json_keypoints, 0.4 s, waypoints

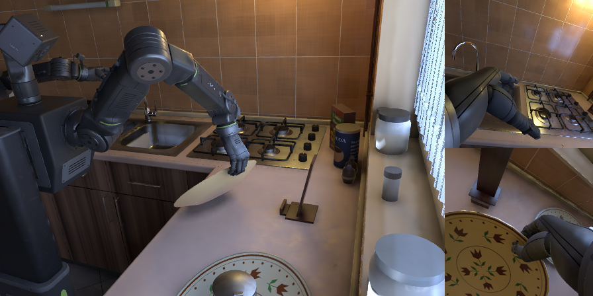R 251 -522 194, 14 36 -92, -33 -86 -38, 0, tips 14 39 102, 17 50 105, 3 49 105, -10 49 101, -23 50 91. L 488 42 396, 34 -77 -54, -94 -33 -13, 81, tips 13 10 103, 18 -89 104, 3 -89 105, -11 -90 102, -24 -88 86. Camera -641 -879 681, 84 37 -40, 37 -93 -7
{"right": {"points": [234.4, -565.2, 304.6, 254.4, -513.6, 197.6, 247.7, -530.8, 189.9], "thumb": [14.2, 39.4, 102.4], "index": [17.2, 50.4, 105.0], "middle": [3.2, 49.5, 104.8], "ring": [-10.1, 49.5, 101.4], "little": [-23.0, 50.3, 90.9]}, "left": {"points": [446.7, 134.1, 461.1, 440.5, 25.6, 389.6, 534.7, 58.4, 402.3], "thumb": [12.6, 10.3, 103.3], "index": [17.8, -89.0, 104.3], "middle": [3.4, -89.5, 105.3], "ring": [-10.6, -90.1, 102.1], "little": [-23.6, -87.9, 85.7]}}

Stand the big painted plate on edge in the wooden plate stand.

{"right": {"points": [260.3, -502.8, 377.2, 266.4, -483.1, 258.5, 260.7, -502.2, 256.8], "thumb": [17.2, 67.2, 84.4], "index": [16.6, 30.5, 95.8], "middle": [3.4, 40.9, 100.3], "ring": [-10.1, 46.7, 100.5]}, "left": {"points": [445.9, 133.8, 461.4, 439.7, 25.2, 390.0, 534.0, 58.0, 402.9]}}
